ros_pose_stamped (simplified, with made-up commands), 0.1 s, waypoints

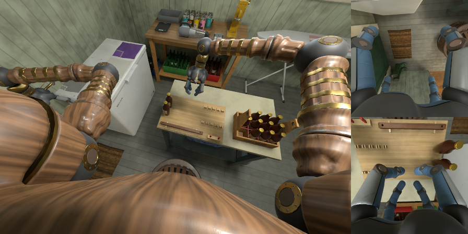R 651 -5 242, -23 6 -97, 74 66 -13, 42, tips 0 -31 179, 30 0 179, 0 31 179, -31 0 179. L 334 811 236, -1 0 -100, 61 -80 0, 195, tips 0 110 179, 110 0 179, 0 -110 179, -110 0 179. Base. Camera 101 15 883, 45 9 -89, 19 -98 0
right_pose: {position: {x: 0.6510, y: -0.0051, z: 0.2415}, orientation: {x: -0.413, y: -0.903, z: 0.021, w: 0.115}}
right_gripper: {position: 0.0421}
right_thumb: {thumb_x: 0.0000, thumb_y: -0.0310, thumb_z: 0.1792}
right_index: {index_x: 0.0304, index_y: 0.0002, index_z: 0.1786}
right_middle: {middle_x: -0.0002, middle_y: 0.0307, middle_z: 0.1790}
right_ring: {ring_x: -0.0309, ring_y: -0.0001, ring_z: 0.1791}
left_pose: {position: {x: 0.3339, y: 0.8113, z: 0.2357}, orientation: {x: -0.948, y: -0.320, z: 0.003, w: 0.000}}
left_gripper: {position: 0.1954}
left_thumb: {thumb_x: 0.0000, thumb_y: 0.1098, thumb_z: 0.1788}
left_index: {index_x: 0.1098, index_y: 0.0000, index_z: 0.1788}
left_middle: {middle_x: 0.0000, middle_y: -0.1097, middle_z: 0.1788}
left_ring: {ring_x: -0.1098, ring_y: 0.0000, ring_z: 0.1788}
base: {forward: 0.0000, left: 0.0000, turn_left: 0.000}

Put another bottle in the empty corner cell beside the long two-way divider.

right_pose: {position: {x: 0.6528, y: 0.0237, z: 0.2374}, orientation: {x: -0.414, y: -0.905, z: 0.018, w: 0.101}}
right_gripper: {position: 0.0420}
right_thumb: {thumb_x: 0.0000, thumb_y: -0.0318, thumb_z: 0.1782}
right_index: {index_x: 0.0312, index_y: 0.0002, index_z: 0.1786}
right_middle: {middle_x: -0.0002, middle_y: 0.0301, middle_z: 0.1782}
right_ring: {ring_x: -0.0308, ring_y: -0.0001, ring_z: 0.1792}
left_pose: {position: {x: 0.3339, y: 0.8110, z: 0.2359}, orientation: {x: -0.948, y: -0.320, z: 0.003, w: -0.001}}
base: {forward: -0.0001, left: 0.0004, turn_left: 0.000}
